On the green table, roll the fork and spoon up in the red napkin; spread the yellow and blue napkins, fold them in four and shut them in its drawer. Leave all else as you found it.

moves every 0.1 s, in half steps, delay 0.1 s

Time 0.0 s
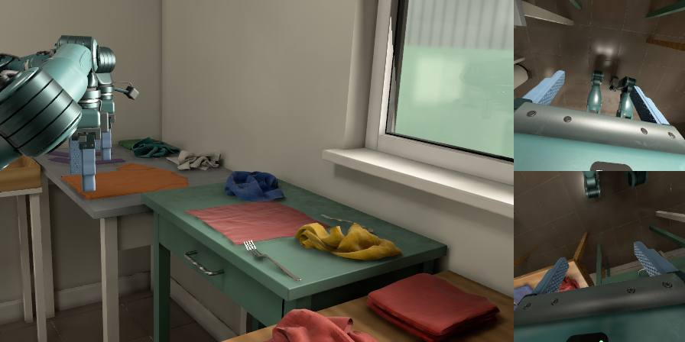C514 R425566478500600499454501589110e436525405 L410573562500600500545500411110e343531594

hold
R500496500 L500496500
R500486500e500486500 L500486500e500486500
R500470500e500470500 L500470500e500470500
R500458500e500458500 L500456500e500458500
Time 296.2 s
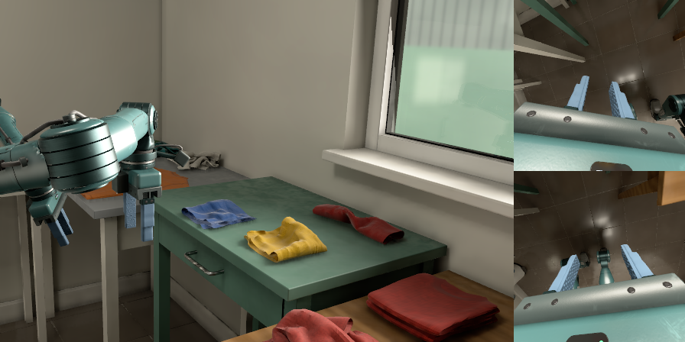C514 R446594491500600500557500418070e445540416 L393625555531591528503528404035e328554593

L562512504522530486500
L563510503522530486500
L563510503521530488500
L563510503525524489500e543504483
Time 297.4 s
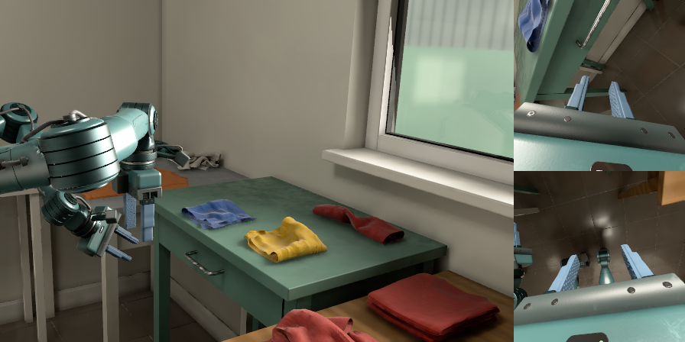C514 R446594491500600500557500418070e445540416 L431632556562561549472575440035e353559580

L564504501529518494500
L562506500528518496500
L563508498530518496500e528538469
L563508498530516496500e526540468
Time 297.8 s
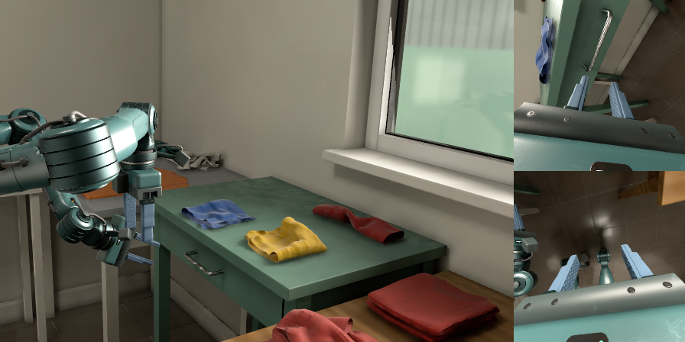C514 R446594491500600500557500418070e445540416 L444633556571548552469587462035e362561573

L558506498527516495500e519538473
L537502497517510497500
L512502499507504499500
L500500500
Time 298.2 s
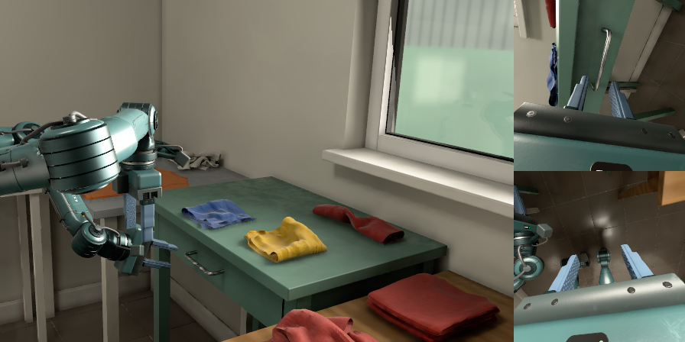C514 R446594491500600500557500418070e445540416 L454634555577537552469593479035e366569567

hold
hold
hold
L516510512500500500497
L534518522
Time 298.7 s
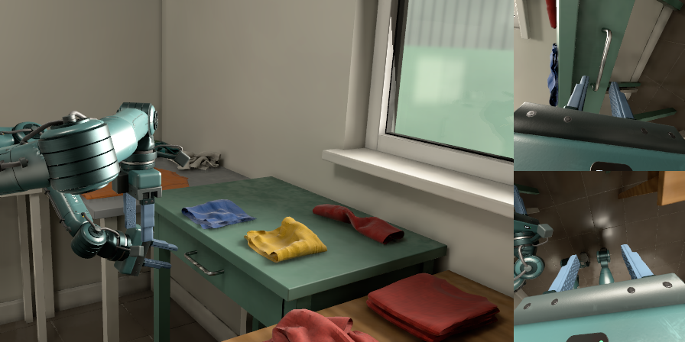C514 R446594491500600500557500418070e445540416 L454635556577537552469593479035e366569567

L539522525
L536518523
L530518521e501532489
L529516518e498532490
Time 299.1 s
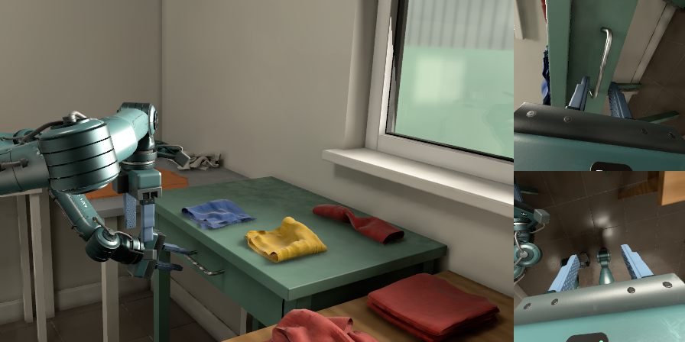C514 R446594491500600500557500418070e445540416 L461638560577537552469593479032e367573564

L525516518
L526512516
L521510516
L520510514
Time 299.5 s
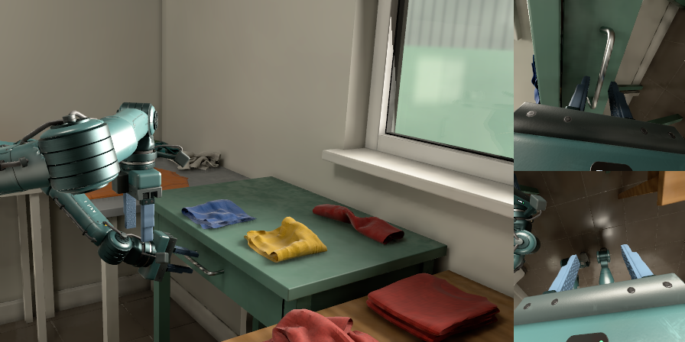C514 R446594491500600500557500418070e445540416 L467642564577537552469593479032e368578561

L518508513
L516506509
L508504506
hold
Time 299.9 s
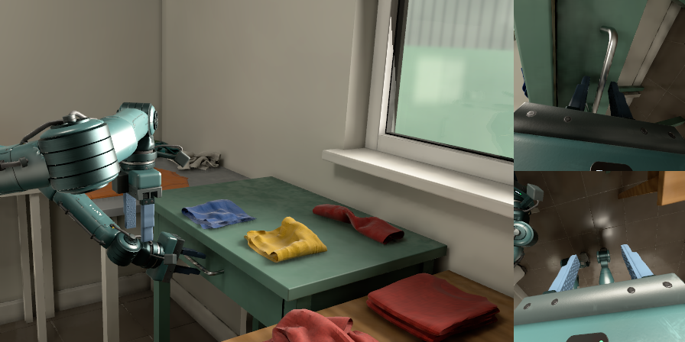C514 R446594491500600500557500418070e445540416 L471644567577537552469593479032e369581558

hold
hold
L502500501500500500468
L505502504
hold
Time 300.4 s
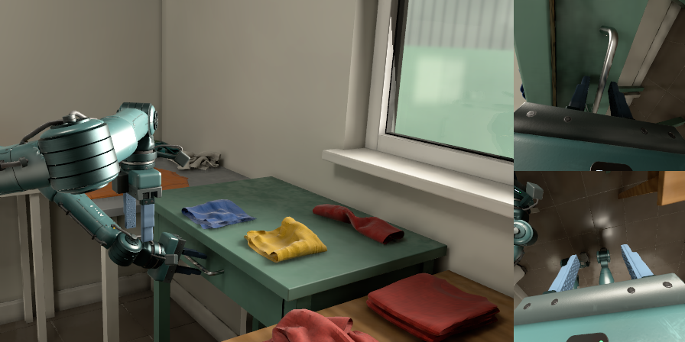C514 R446594491500600500557500418070e445540416 L471644567577537552469593479026e369581558

L502500501
hold
hold
hold
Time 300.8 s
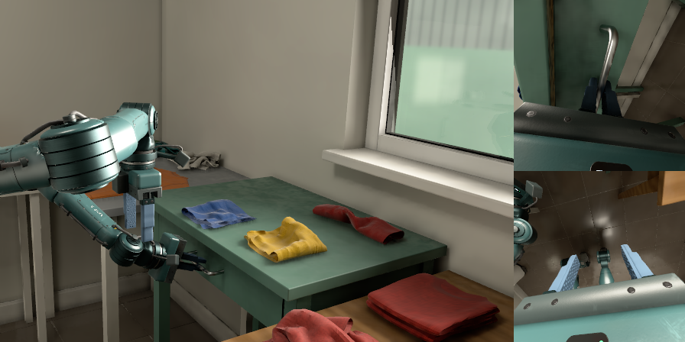C514 R446594491500600500557500418070e445540416 L472644567577538552469593479009e369582558

L497498497
L494498495
L491498491
L486498487
L481498484
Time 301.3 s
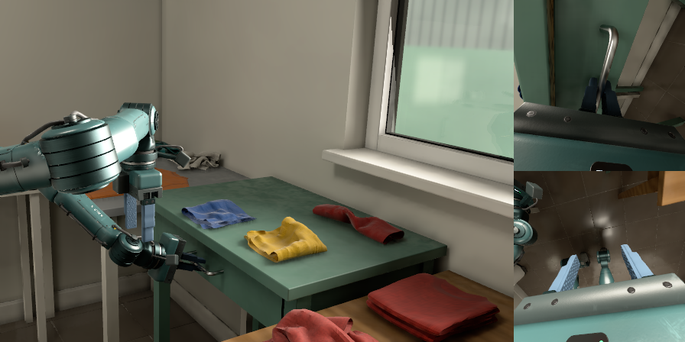C514 R447594491500600500557500418070e445540416 L471644567577538552469593479009e369581558

L477498483
L475498482
L474498479e497488512
L471498478
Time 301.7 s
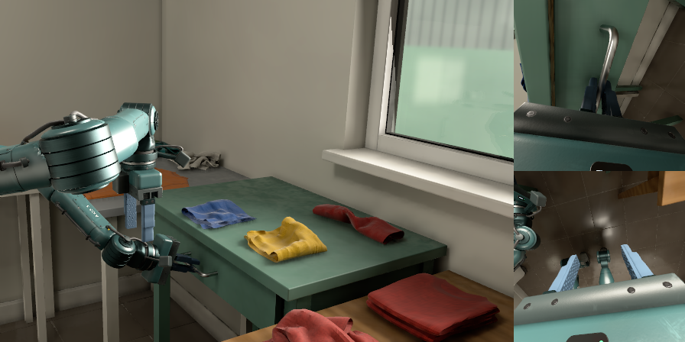C514 R447594491500600500557500418070e445540416 L467644565577537552469593479009e368581560

L469498477
L466498473
L466498473
L476498480
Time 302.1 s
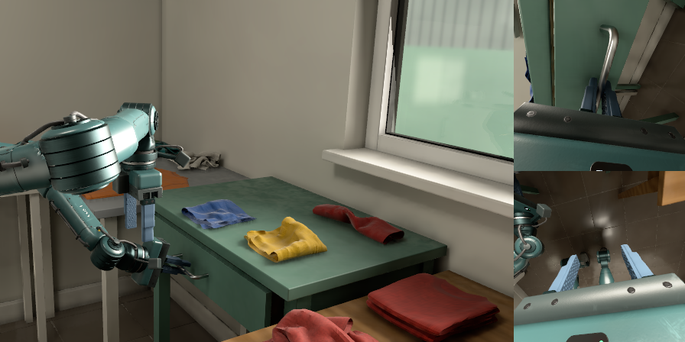C514 R447594491500600500557500418070e445540416 L461644560577537552469593479009e366579564

hold
L494498493
hold
L493498492
L481500484
L466500473
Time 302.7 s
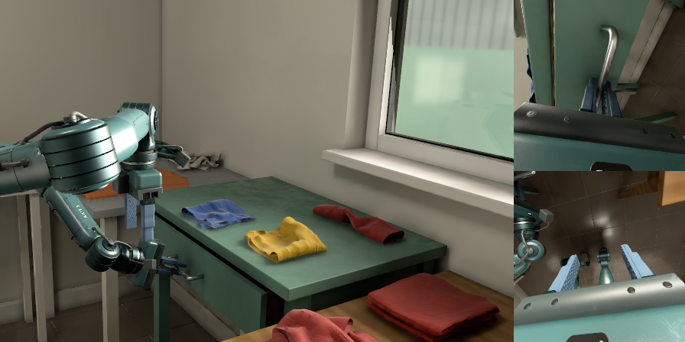C514 R447594491500600500557500418070e445540416 L459644559577537552469593479009e366579564

L458500467
L460500468e494494508
L459500470e497494505
L460500468
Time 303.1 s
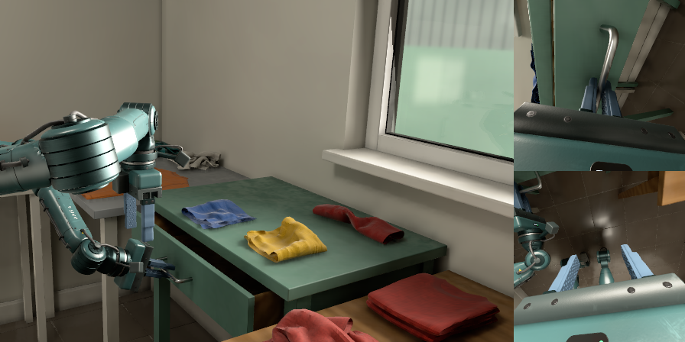C514 R447594491500600500557500418070e445540416 L452644554577537552470593479009e364578566

L460500468
L460500468
L458502467
L458502467
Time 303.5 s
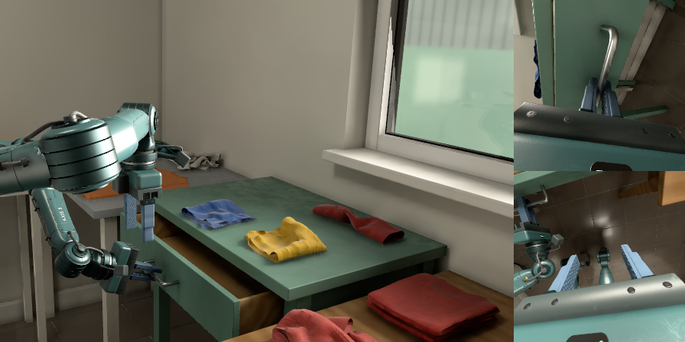C514 R447594491500600500557500418070e445540416 L445644550577537552470593479009e363579568

L458502467e500502500
L458502467
L458502467
L458502467
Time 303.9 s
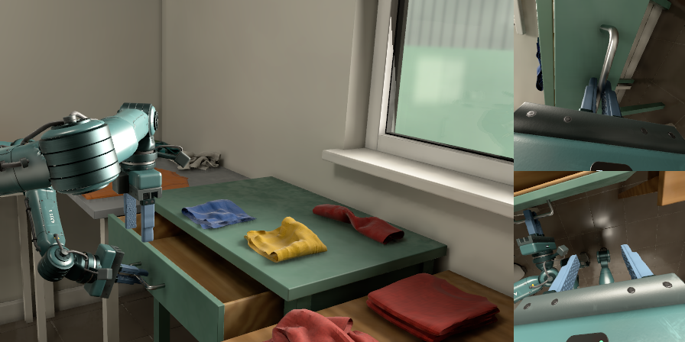C514 R447594491500600500557500418070e445540416 L437644545577537552470593479009e362580568

L458502467
L460502468
L472502476
hold
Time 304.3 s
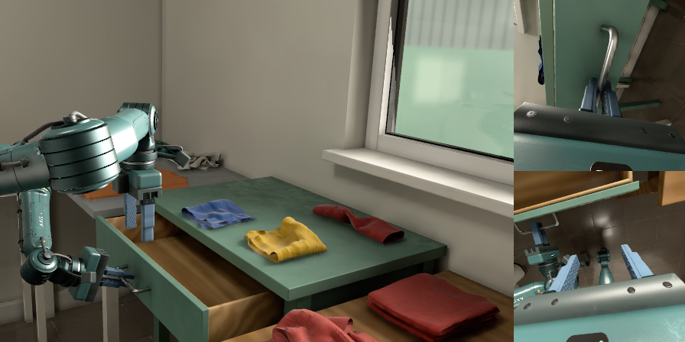C514 R446594491500600500557500418070e445540416 L431644540577537552470593479009e361581568

hold
hold
L484502486
L474502479e503504495
L470504475e505500494
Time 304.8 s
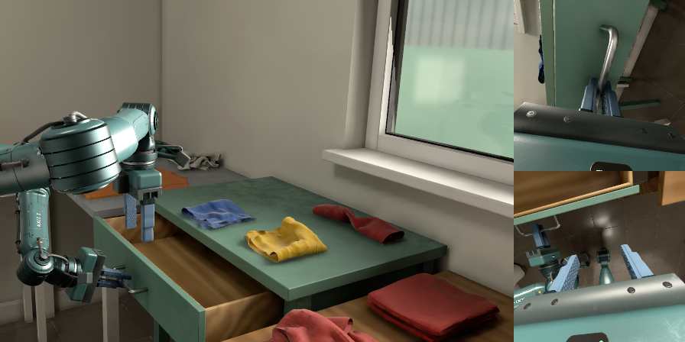C514 R447594491500600500557500418070e445540416 L429644539577537552470593479009e361581568

L470504475e503506493
L470504475e500510496
L469504477e500510496
L478504481
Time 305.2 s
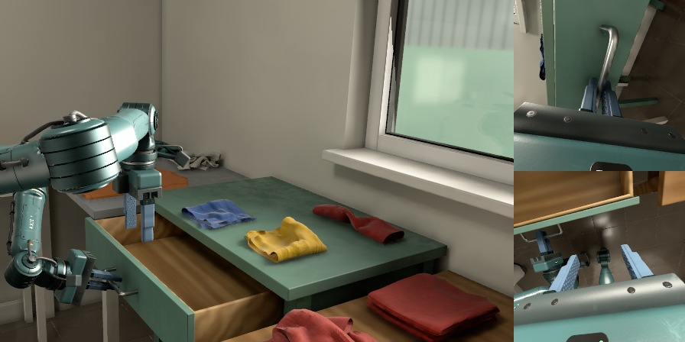C514 R446594491500600500557500418070e445540416 L424644536577537552470593479009e362582568

hold
hold
hold
L484504486
L476504480
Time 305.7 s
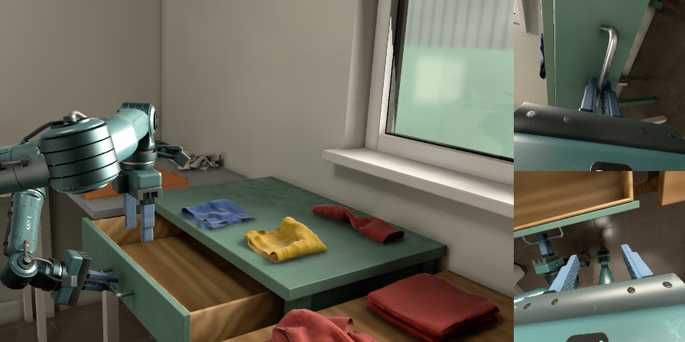C514 R447594491500600500557500418070e445540416 L423644535577537552470593479009e362583567

L470504475
L470504475
L470504475
L472504478
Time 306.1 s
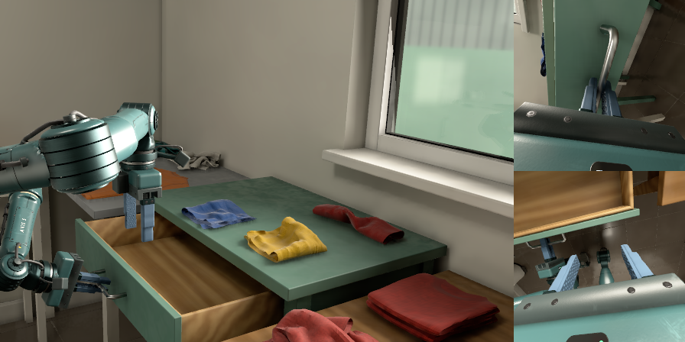C514 R447594491500600500557500418070e445540416 L419643533577537552470593479009e361584567

L480504482
L486504487
hold
hold
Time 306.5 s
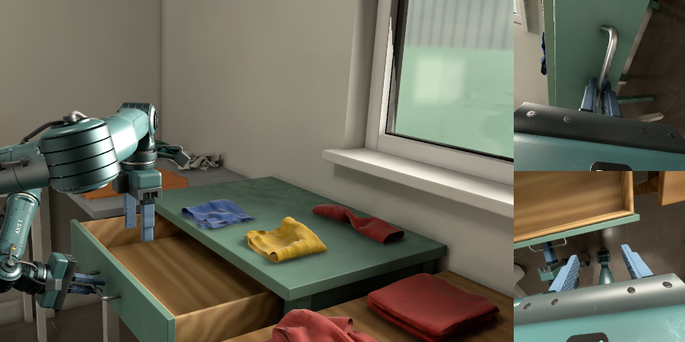C514 R447594491500600500557500418070e445540416 L417643531577537553470593479009e361585566

L496504494499502502522
L499502497
hold
hold
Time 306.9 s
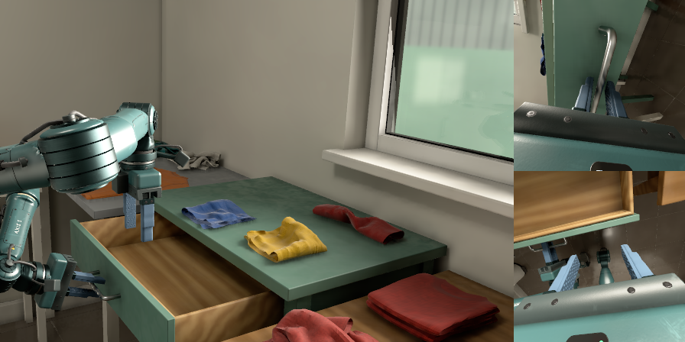C514 R446594491500600500557500418070e445540416 L417644531577537552470593479030e361585567

L493500497
L484496492
L475494486e504500495
L472490485
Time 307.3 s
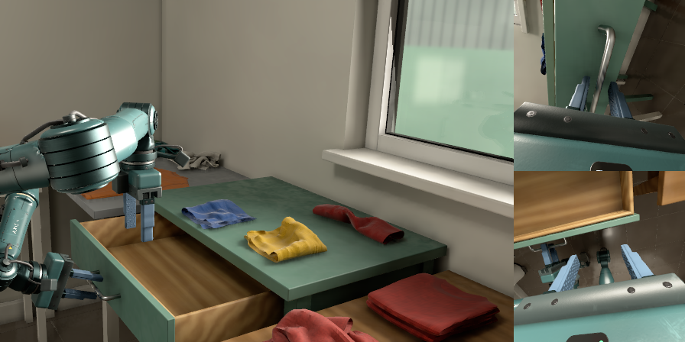C514 R446594491500600500557500418070e445540416 L415643530577537552469593479031e361585567

L474486486
R500500500500498500465 L477484492499498502488
R502500501501486498500 L483480499495498511500
R502500501502472496500 L487476505489500519500
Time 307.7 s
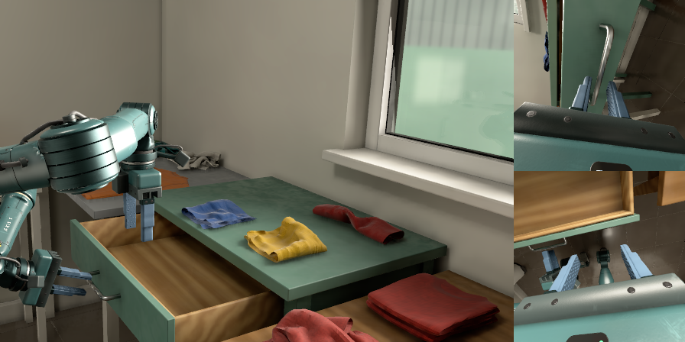C514 R447594491500600500560500420060e445540416 L409640528576541552467591477019e361584567

R501502503502466496500 L488470512485500522500
R502502505503464495500 L485464517484500521500
R502502505501464494500 L483458518483500523500e471448544
R503502503500464496500 L480454519483500523500
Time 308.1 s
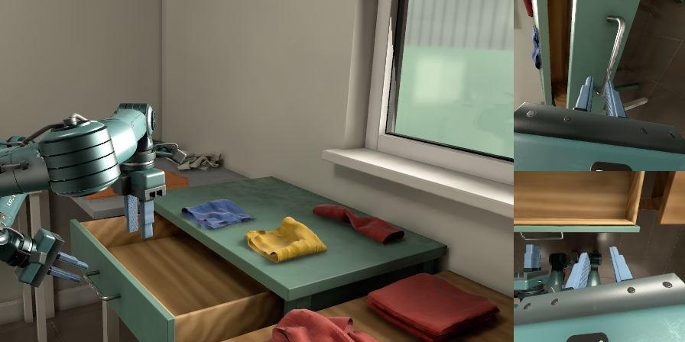C514 R447594492504600502578498438035e445541416 L406632531568558546452582468019e356576576

R501502503502466496500 L484454517485498522500
R501502503502466496465 L484458515485498522480
R501502503500464496500 L488462512486500520500
R501502503498464495500 L490464511487500518500
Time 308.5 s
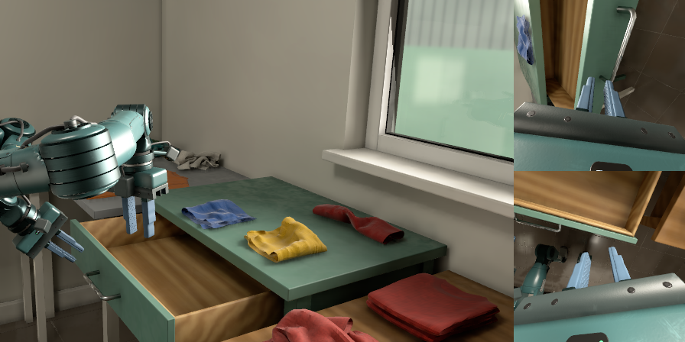C514 R447595493506600504591496459023e445542415 L402623534558572539440569460008e349567583

R501500503498464495500 L496466514488500516500
R501500503498464495500 L499466513488500516500
R501502503498464495500 L500466515488500516500
R501502503498466495500 L501466516489500515500
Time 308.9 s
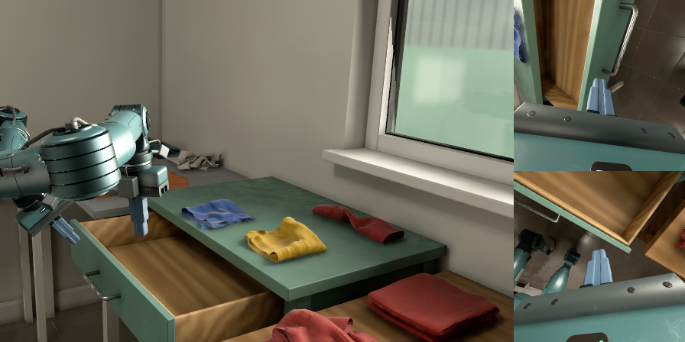C514 R448595493509600504598492485000e446542416 L402616537548581532432558454000e344560587

R499502502500466496500 L505468518489498515500
R499500502500464496500 L508468517490498517500
R501502503498464495500 L509468518490500517500e486470507
R501502503498464495500e498494499 L511468518488500516500
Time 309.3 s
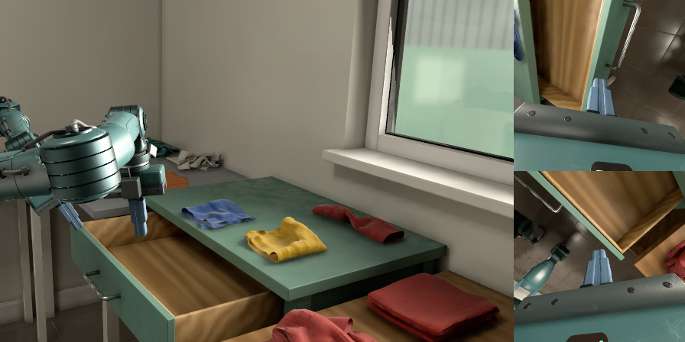C514 R448595494511599506599488510000e446543415 L403609540538589526426546450000e340555588

R499500502498466495500 L513468519489500515500
R499498502498466495500 L516470518489500515500
R501500503498464495500 L516472518488500516500
R501502503498464495500 L518472519488500516500
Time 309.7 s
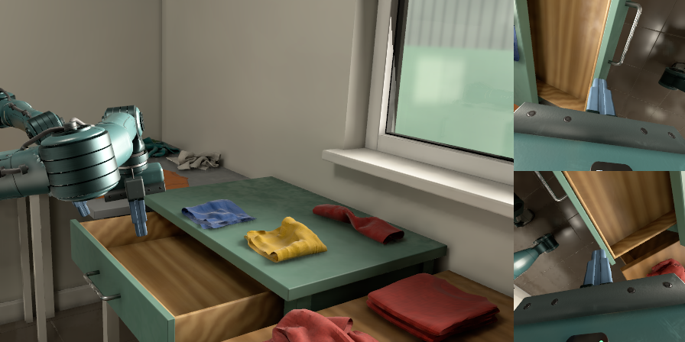C514 R447595494513599508592485536000e445542415 L406603544527595518422533447000e339552589

R502502501498466495500 L522472519488500516500
R500500500498468495500 L521474516489500515500
R500500500499478497500 L515484511494500508500
hold
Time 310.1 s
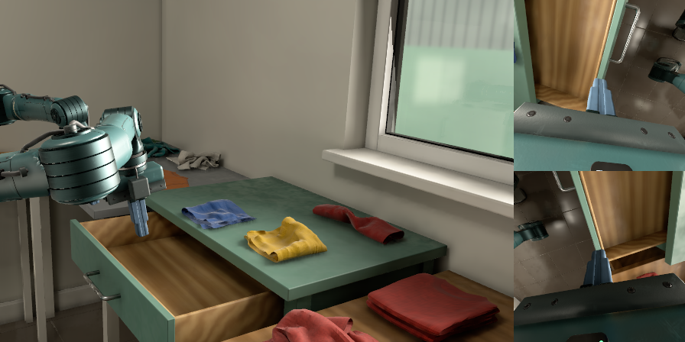C514 R448595494515598509582483555000e445543414 L410598548518598511419521445000e341550588

L500500500
hold
B501500500
B507500500
B519500500
